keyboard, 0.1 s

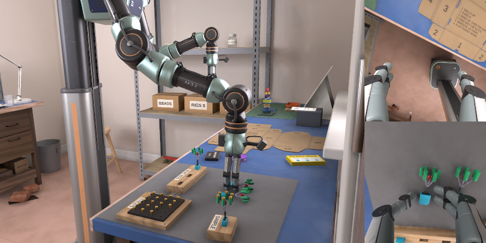R 133 370 857, -3 100 3, -31 2 -95, 34, tips 0 -26 145, 12 25 147, -12 25 147. L 142 180 1608, 0 100 0, -6 0 -100, 126, tips 0 75 145, 12 -74 147, -12 -74 147. Base. Camera 389, -1 22 98, 100 3 0

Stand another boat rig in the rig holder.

-
